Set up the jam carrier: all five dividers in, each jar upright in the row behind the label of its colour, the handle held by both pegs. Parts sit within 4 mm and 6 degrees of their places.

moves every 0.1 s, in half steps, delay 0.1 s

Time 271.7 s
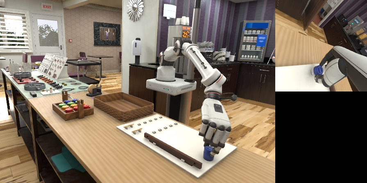C515 R577605419479598500500500400021t522537677i522597678m509562605r486557594l470555584e572510550

R499490503t501514497i502486497r500500496
R499482503m500500495r500500496l501501496
R499468503t501515497i502486497m500500495r500500496l501501497
R500458504i501486497m500500496r499500496l500501497
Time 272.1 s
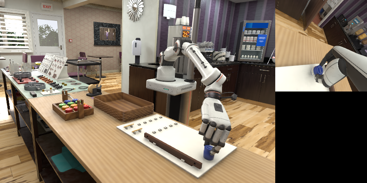C515 R577603419479598500500500400019t522538677i522596678m509561599r486557588l470557579e572508551

R502446503t501514497m500500496r499501496l500501497
R501440502t501512497i501487497m500500496r500501496l500501497
R499450503t500511497i501488497m500500496r500501496l500501497
R499464503t500510498i501489498m500501496r500501496l500501497
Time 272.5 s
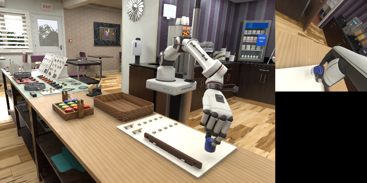C515 R577592419479598500500500400019t522539677i522596678m509561593r486558583l470558575e572503552

R500482504t500509498i501490498r499501497
Rm500502498r499502498
hold
Ri501491498r500502499
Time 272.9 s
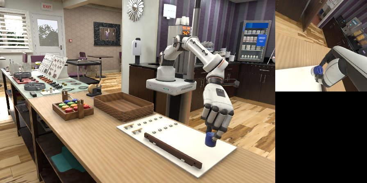C515 R577589419479598500500500400020t521538677i521596678m509564589r485560580l469559572e572502552

R499492503t500508498
R496476505500502500500
R489458509500504500500
R465440526500508500500t500509498
R437432543500512500500t500510498i502490498
